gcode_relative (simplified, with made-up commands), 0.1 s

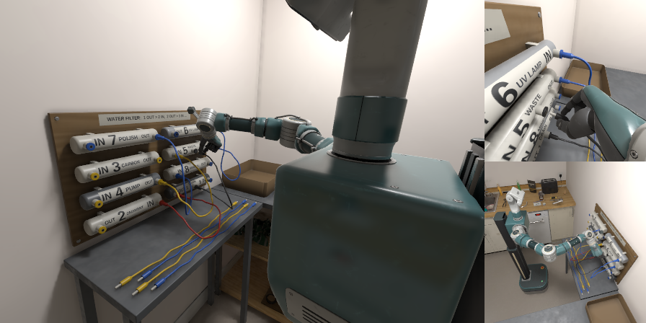R 737 -353 273, 53 5 -85, 10 -99 1, 2, tips 17 35 124, 16 58 125, 6 46 62, -10 43 56, -22 42 51. Base. Camera 7 312 505, 58 -77 -27, -79 -61 5

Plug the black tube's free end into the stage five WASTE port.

G91 G1 X0.9 Y-0.1 Z0.0 A0.0 B0.0 C1.7 S0.0
